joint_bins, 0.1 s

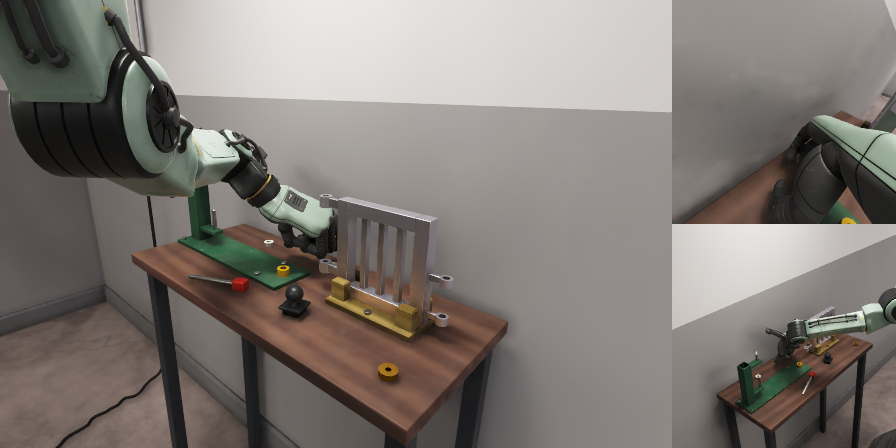R joints -36 18 64 -43 -72 120, 634 230 737, 38 18 -91, 42 -91 -1, 17, tips 22 31 128, 23 82 130, 8 52 89, -13 49 79. Torso joints 680. Camera 58 -261 1043, 76 57 -31, 61 -79 2

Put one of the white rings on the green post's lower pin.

128 128 128 128 128 128 43 128 128 128 128 128 128 128 128 128 128 128 128 128
